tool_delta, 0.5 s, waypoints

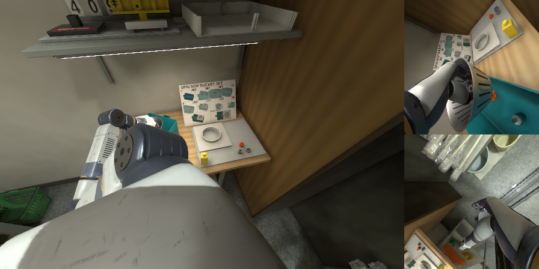R 379 538 -248, -11 40 91, 39 86 -33, 96, tips 15 -12 123, 21 106 124, 4 106 125, -13 107 122, -28 104 102. L -268 536 473, -13 95 27, -85 3 -53, 13, tips 15 -31 124, 23 -58 125, 6 -59 126, -10 -43 56, -22 -42 51. Base. Head 62 49. Camera 753, 0 76 65, 100 0 0

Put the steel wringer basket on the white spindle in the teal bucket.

R500500500 L492594511499502498487t500480493i499508497m499512494r500500500l500500500 B500500500 E500500
